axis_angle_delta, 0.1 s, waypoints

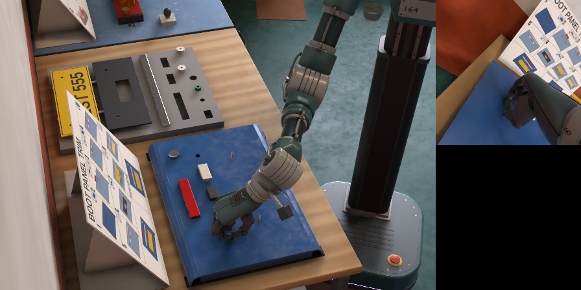R 640 -332 41, 1 -5 -100, 46 -89 5, 0, tips 17 38 105, 19 51 106, 6 44 74, -10 41 66, -22 39 59. Base. Camera 1623 -111 1271, -71 -18 -68, -26 97 1

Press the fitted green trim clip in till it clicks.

position: -0.3 0.1 -1.2; rotation: 0.27 0.96 0.00 0.7; thumb: 0.0 0.3 0.1; index: 0.0 0.0 0.2; middle: 0.0 0.0 0.0; ring: 0.0 0.0 -0.1; little: 0.0 0.0 0.0
base: 0.0 0.0 0.0
